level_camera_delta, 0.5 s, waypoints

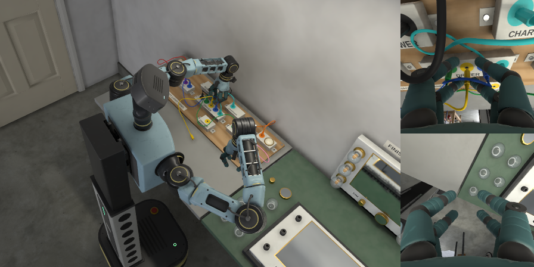R 218 1199 799, 0 100 0, 93 0 -37, 31, tips 19 -24 131, 19 24 131, -19 24 131, -19 -24 131. L 183 1425 1344, -23 96 -16, 56 -1 -83, 22, tips 19 19 131, 19 -19 131, -19 -11 129, -19 11 129. Base. Camera 1500, 6 79 61, 100 -7 0

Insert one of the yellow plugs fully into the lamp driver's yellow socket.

R499500501i500500500m500500500r500500500 L496509499500500500499t500499500i500501500m500516493r500484493 B500500500
